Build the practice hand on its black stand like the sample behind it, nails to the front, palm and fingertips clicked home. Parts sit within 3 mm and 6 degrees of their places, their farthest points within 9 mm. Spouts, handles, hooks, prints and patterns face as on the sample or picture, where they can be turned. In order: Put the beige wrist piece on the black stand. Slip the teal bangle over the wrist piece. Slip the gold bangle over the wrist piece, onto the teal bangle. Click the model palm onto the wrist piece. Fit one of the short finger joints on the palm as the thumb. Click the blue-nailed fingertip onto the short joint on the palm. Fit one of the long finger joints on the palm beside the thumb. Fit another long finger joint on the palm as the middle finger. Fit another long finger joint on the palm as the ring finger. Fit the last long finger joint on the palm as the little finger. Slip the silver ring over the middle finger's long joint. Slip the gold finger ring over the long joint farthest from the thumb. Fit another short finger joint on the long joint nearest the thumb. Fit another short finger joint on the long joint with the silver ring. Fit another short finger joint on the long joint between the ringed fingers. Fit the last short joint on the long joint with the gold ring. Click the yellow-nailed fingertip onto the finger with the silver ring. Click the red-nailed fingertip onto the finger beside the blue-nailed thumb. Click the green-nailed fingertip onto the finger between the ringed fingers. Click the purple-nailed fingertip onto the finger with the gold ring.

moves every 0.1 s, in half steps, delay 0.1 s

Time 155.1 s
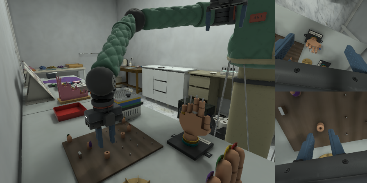C516 R473576357500600500579499561031e499457465 L589478412500600500575500434110e665338356

hold
hold
hold
R503514500
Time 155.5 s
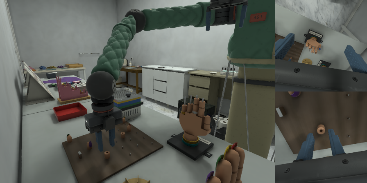C516 R472578357500600500579500561031e500458464 L589478412500600500575500434110e665338356

R504530499500498500500
R504536499
R502524499
R503512500501500502500
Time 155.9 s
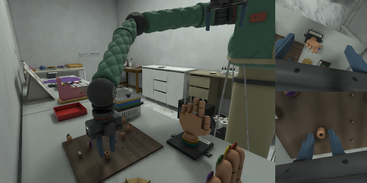C516 R472584356500600500579500562031e500462462 L589478412500600500575500434110e665338356

R504502502
hold
hold
R503496500500500500468
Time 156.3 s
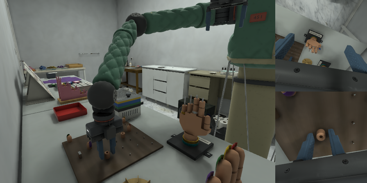C516 R473586356500600501579500562031e501463461 L589478412500600500575500434110e665338356

hold
hold
hold
R501492502
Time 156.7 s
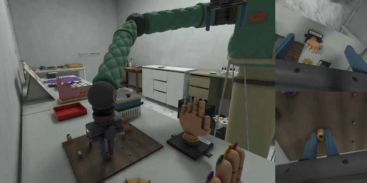C516 R473586356500600501579500562017e501463461 L589478412500600500575500434110e665338356

R505472503e502496490
R514450504e498478501
R537430510e492466509
R561424516e491460526
